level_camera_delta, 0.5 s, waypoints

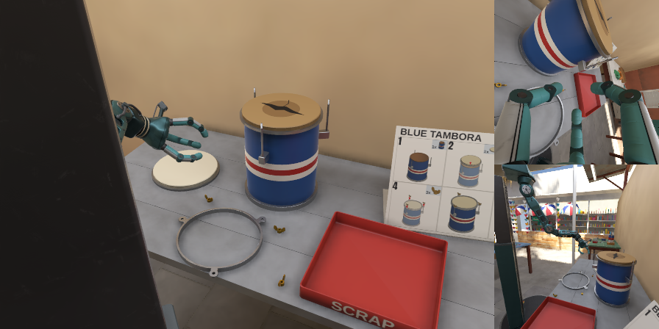R -159 565 960, 89 44 11, 34 -49 -80, 52, tips 0 -34 153, 30 17 152, -30 17 153. Base. Camera 831, -2 55 83, 100 4 0

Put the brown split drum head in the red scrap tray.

R516446518506511489501t500499500i501501500m500500500 B500500500
